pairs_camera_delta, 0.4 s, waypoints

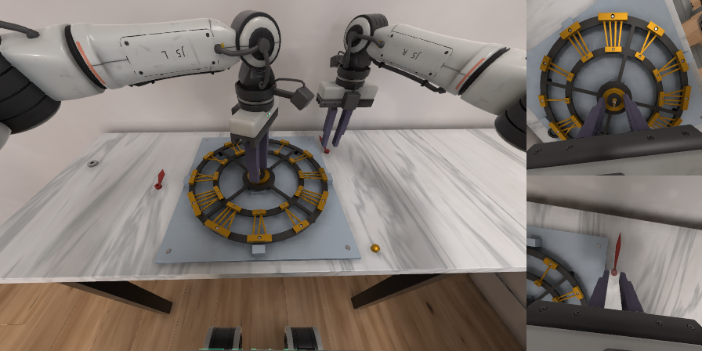R 205 -103 538, 0 70 72, 100 -2 2, 23. L -12 -12 435, 0 70 72, -36 67 -65, 40. Base. Head 0 46. Camera 354, 0 -70 -72

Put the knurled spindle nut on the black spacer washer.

L: position x=-16 y=-37 z=-34 | base forward=+0 left=+0 turn_left=+0.0 | head pan=-0.1 tilt=+0.0
